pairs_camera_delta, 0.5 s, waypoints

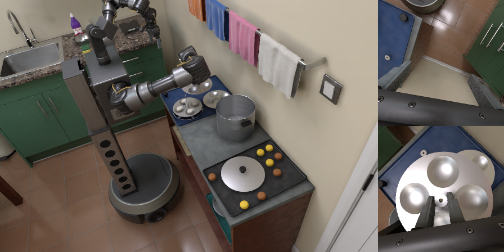R 46 -264 1685, 18 35 92, 98 2 -20, 24. L -228 -563 1882, 12 71 69, -53 -54 65, 110. Base. Camera 1184, -12 -71 -69

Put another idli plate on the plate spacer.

R: position x=-73 y=+47 z=+3 rotation rx=-0.2 ry=-0.3 rz=+0.2 grip=-24 | L: position x=+0 y=+0 z=+0 | base forward=+0 left=+0 turn_left=+0.0
